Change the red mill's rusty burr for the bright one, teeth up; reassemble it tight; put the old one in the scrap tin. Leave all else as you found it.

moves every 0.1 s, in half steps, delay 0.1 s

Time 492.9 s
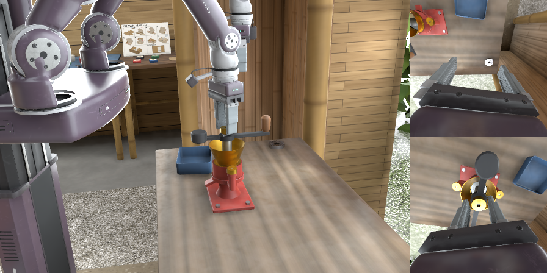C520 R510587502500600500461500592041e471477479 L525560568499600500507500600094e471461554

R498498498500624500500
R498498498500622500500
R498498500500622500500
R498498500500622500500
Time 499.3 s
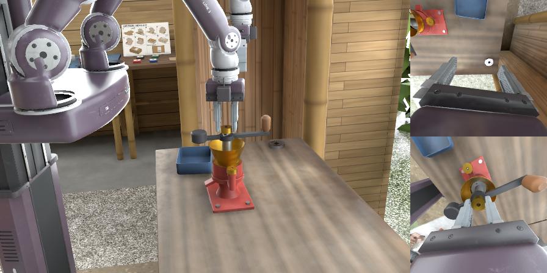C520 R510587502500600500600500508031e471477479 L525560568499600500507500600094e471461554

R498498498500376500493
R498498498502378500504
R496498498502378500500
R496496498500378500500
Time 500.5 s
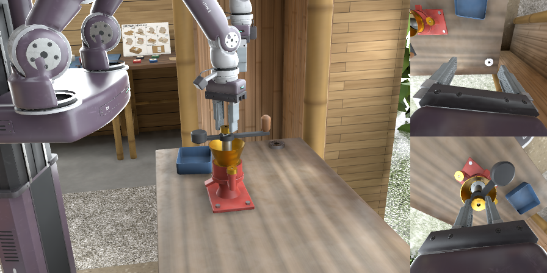C520 R510586502500600500406500535031e470477479 L525560568499600500507500600094e471461554

R498496496500378500500
R498496496502376498500
R498494496502376498500
R498494496500376498500
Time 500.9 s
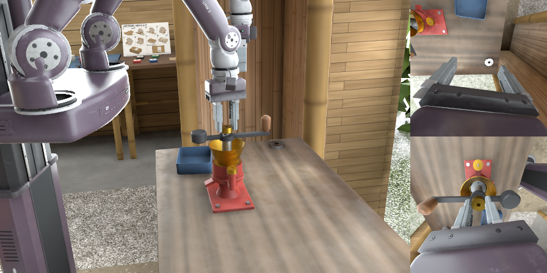C520 R510586502500600501409500459031e470477479 L525560568499600500507500600094e471461554

R498494496500378498500
R498494498500378498500
R498496498500378498500
R500498498500386500500
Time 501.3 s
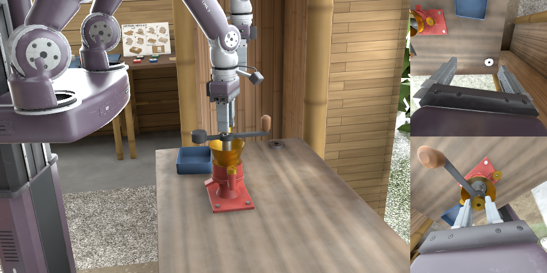C520 R510586502500600500486500401031e470477479 L525560568499600500507500600094e471461554

R500498498502426500500
R498498498502472500500
hold
hold
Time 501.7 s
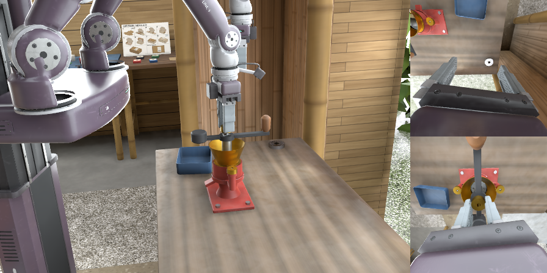C520 R510586502500600501530501404031e470477478 L525560568499600500507500600094e471461554

R498488498
R498476498500502500500
R500468490500514500500
R504468474500530500500
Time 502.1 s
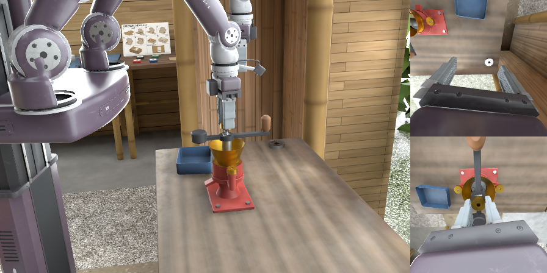C520 R511582501500600501526501403031e469474477 L525560568499600500507500600094e471461554

R514490444500544500500
R522518416498556500500
R528540392498564500500
R530550382498570500500
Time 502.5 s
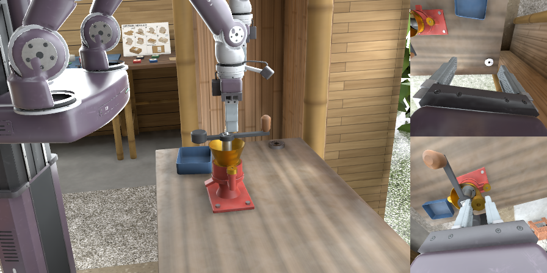C520 R514583488500600501493501400031e471474472 L525560568499600500507500600094e471461554

R528568388500578500500
R524586404498582500500
R514608436498582498500
R504624468498578498500
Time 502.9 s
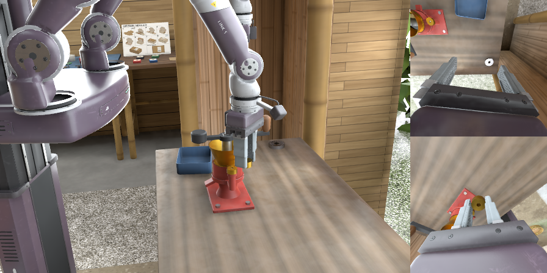C520 R521602466499600501435500424031e483487459 L525560568499600500507500600094e471461554

R498630488498574498500
R496624496498568498500
R496600500500554498500
R496574500500538498500
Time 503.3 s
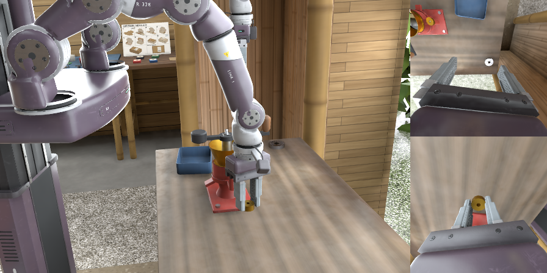C520 R521628465499600500407500463031e490508460 L525560568499600500507500600094e471461554

R496548500500520498500
R498528500
R498512500500502500500
hold
